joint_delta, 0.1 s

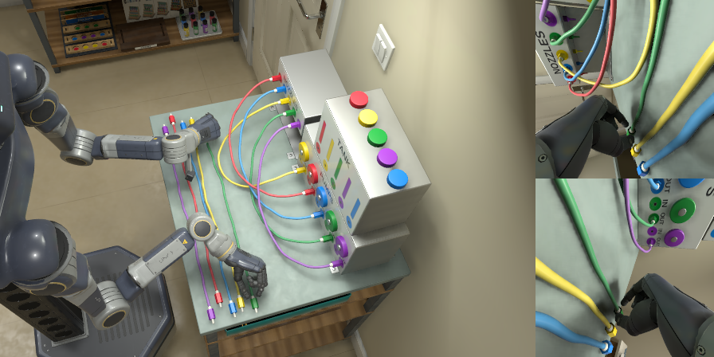R joints 5 13 -25 91 -50 -82 7, 494 -280 871, -9 -76 -64, 99 -12 0, 7, tips 15 31 124, 15 62 125, 6 44 74, -10 40 66, -21 39 60. L joints 31 14 -55 94 -44 -81 7, 498 276 872, -1 77 -64, -100 -1 0, 7, tips 15 -31 125, 15 -62 125, 6 -44 74, -10 -40 66, -22 -39 59. Torso joints 608. Base. Camera 331 -653 2194, 20 46 -87, 95 -30 6

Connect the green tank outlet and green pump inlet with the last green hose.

R502494501490497512510495t500504500i500497500m500500499r500500500l500500500 L505492500490493516508493t500495500i500505500m500500500r500499500l500500500 B500500500
